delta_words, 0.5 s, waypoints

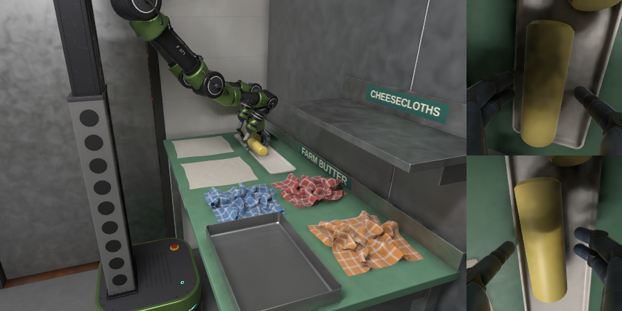R 110 555 1445, 11 97 19, 93 -17 33, 74, tips 0 -46 145, 12 45 147, -12 45 147. L 90 556 1615, 25 97 -6, -92 22 -32, 74, tips 0 46 145, 12 -45 146, -12 -45 146. Base. Camera 1393, 0 39 92, 100 1 0

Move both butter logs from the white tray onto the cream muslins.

R right 0 close 32t500518500i500482500m500482500 L right 0 close 33t500481500i500518500m500518500 B500500500
